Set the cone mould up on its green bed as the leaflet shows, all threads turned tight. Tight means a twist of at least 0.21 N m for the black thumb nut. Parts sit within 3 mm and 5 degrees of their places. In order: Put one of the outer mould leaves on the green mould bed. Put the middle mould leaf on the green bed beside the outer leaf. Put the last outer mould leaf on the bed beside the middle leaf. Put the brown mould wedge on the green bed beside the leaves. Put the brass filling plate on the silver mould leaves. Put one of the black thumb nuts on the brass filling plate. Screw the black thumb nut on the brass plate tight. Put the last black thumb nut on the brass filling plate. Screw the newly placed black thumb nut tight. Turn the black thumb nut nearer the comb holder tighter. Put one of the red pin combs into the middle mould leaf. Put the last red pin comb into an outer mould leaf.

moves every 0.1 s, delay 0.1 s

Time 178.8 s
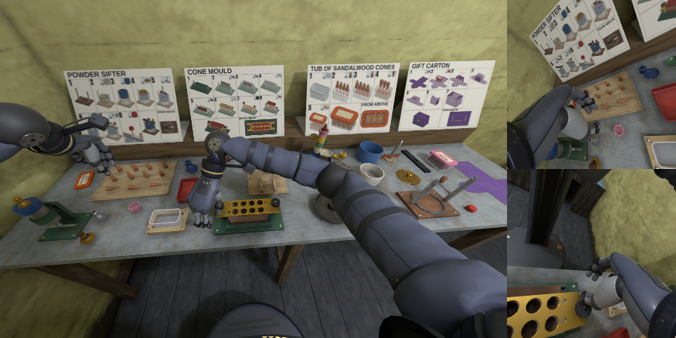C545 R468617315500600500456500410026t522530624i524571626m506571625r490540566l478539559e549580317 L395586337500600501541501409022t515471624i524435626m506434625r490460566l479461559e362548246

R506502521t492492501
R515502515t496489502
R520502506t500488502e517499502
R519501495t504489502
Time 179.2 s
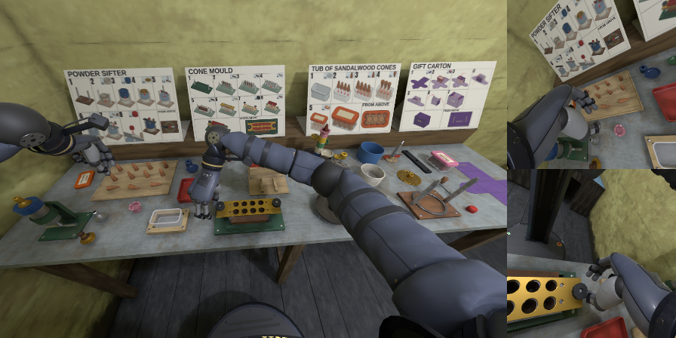C545 R469617322499600500457500410027t508529623i524571626m506571625r490540566l478539559e549578317 L395587337500600501541500409022t515471624i524435626m506434625r490460566l479461559e363548245

R515501487t508494501
R506500482t511499501
R496500481t510505500
R486500486t507509500
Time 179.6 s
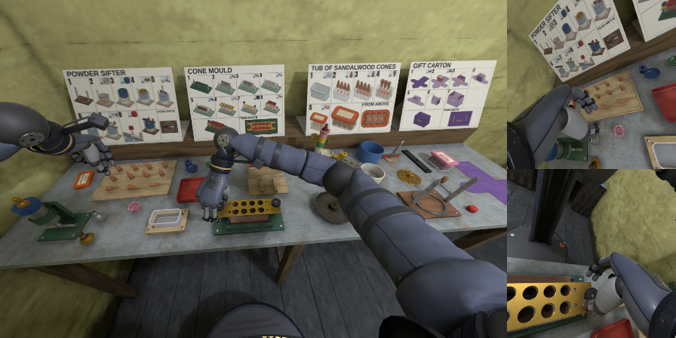C545 R474617318499600501456501410044t511512625i524571626m506571625r490540566l478539559e555579317 L395586337500600500541500409022t515471624i524435626m506434625r490460566l479461559e362548245

R481500494t503512499
R481500505t497513499
R484500514t495511499
R491500519t489507500
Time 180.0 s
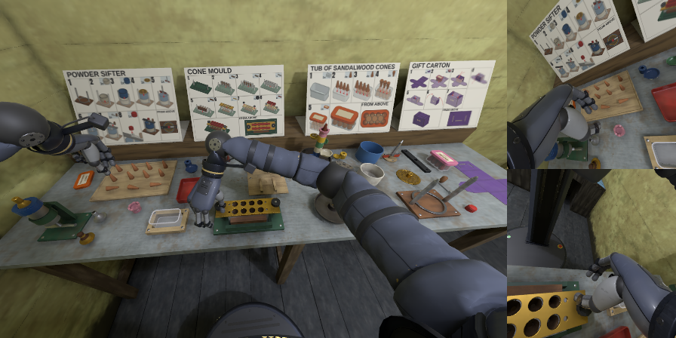C545 R469618316500600500456500410036t531520624i524571626m506571625r490540566l478539559e550580317 L395586337500600501541501409022t515471624i524435626m506434625r490460566l479461559e362548246

R502501521t486497502
R513503517t487489503
R521503511t485481504
R522503501t489474505e520500501
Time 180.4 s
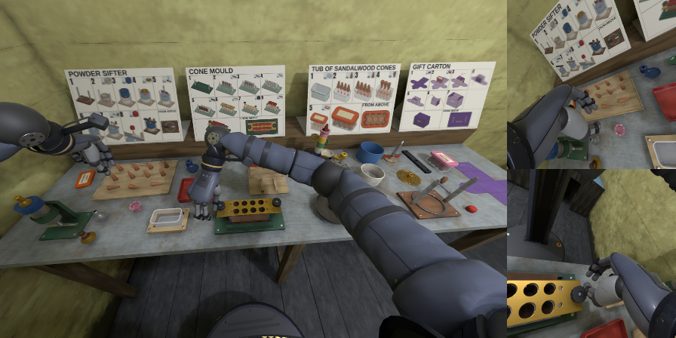C545 R469617321499600500456500410012t518544619i524571626m506571625r490540566l478539559e549579318 L395586337500600501541501409022t515471624i524435626m506434625r490460566l479461559e363548246

R520503493t496468506
R512503489t500465506 L503500502
R505504489t508465506
R496504493t513467505
